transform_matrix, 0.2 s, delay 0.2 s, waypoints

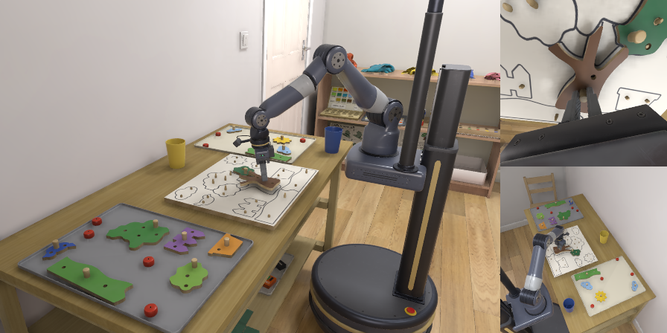R 402 429 882, -12 -7 -99, 48 -88 0, 15. Base. Camera -89 1579 1449, 40 -83 -39, -90 -43 1
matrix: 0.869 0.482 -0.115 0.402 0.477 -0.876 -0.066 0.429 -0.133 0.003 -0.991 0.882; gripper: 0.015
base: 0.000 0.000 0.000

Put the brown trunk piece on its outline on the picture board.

matrix: 0.870 0.480 -0.115 0.402 0.475 -0.877 -0.067 0.427 -0.133 0.004 -0.991 0.881; gripper: 0.000
base: 0.001 -0.001 0.000
